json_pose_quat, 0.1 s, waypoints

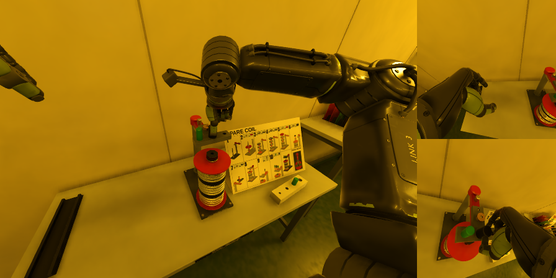R 444 -202 365, 0 0 -100, 87 -50 0, 13, tips 17 28 106, 18 65 107, 6 45 63, -11 42 56, -22 41 51. L 360 101 549, 22 -30 -93, -90 -42 -8, 29, tips 15 -16 125, 15 -77 125, 6 -43 74, -10 -41 66, -21 -39 60. Base. Head -23 34. Camera 103 -35 587, 76 -33 -56, -40 -92 0
{"right": {"position": [0.444, -0.202, 0.365], "rotation": [0.000, -0.865, -0.502, 0.000], "gripper": 0.013, "thumb": [0.017, 0.028, 0.106], "index": [0.018, 0.065, 0.107], "middle": [0.006, 0.045, 0.063], "ring": [-0.011, 0.042, 0.056], "little": [-0.022, 0.041, 0.051]}, "left": {"position": [0.360, 0.101, 0.549], "rotation": [0.069, 0.824, -0.533, 0.179], "gripper": 0.029, "thumb": [0.015, -0.016, 0.125], "index": [0.015, -0.077, 0.125], "middle": [0.006, -0.043, 0.074], "ring": [-0.010, -0.041, 0.066], "little": [-0.021, -0.039, 0.060]}, "base": [0.000, 0.000, 0.000], "head": [-0.409, 0.588]}

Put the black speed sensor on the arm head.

{"right": {"gripper": 0.017, "thumb": [0.016, 0.024, 0.107], "index": [0.017, 0.069, 0.108], "ring": [-0.011, 0.043, 0.056], "little": [-0.021, 0.041, 0.051]}, "left": {"position": [0.361, 0.102, 0.549], "rotation": [0.070, 0.822, -0.536, 0.178], "little": [-0.021, -0.039, 0.058]}, "base": [0.000, 0.000, 0.001], "head": [-0.405, 0.589]}
